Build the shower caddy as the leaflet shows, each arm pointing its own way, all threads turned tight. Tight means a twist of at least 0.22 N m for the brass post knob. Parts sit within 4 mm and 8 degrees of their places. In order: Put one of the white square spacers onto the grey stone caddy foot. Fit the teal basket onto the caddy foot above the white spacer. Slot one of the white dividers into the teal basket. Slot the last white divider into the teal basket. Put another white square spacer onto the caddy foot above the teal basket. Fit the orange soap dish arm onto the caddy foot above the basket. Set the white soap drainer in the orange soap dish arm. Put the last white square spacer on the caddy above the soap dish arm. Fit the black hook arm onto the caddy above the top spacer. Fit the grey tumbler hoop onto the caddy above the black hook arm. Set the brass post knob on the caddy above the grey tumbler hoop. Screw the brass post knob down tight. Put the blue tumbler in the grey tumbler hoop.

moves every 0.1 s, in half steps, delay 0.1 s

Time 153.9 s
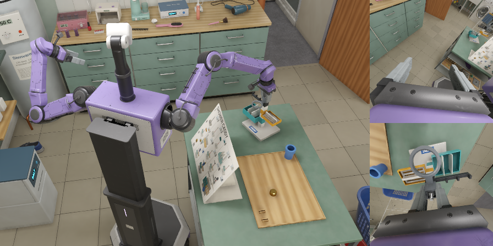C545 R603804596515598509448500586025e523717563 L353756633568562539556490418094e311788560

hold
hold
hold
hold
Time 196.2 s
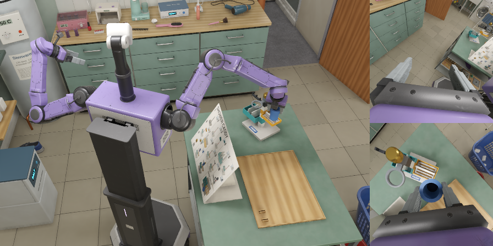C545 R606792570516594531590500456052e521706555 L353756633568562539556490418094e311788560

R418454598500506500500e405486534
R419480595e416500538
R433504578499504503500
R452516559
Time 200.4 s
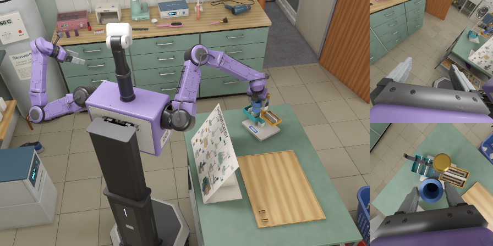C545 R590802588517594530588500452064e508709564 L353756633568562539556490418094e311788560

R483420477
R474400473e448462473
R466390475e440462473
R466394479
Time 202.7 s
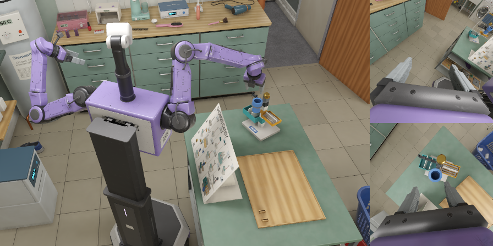C545 R582775582517594530588500452064e493699556 L353756633568562539556490418094e311787560

done
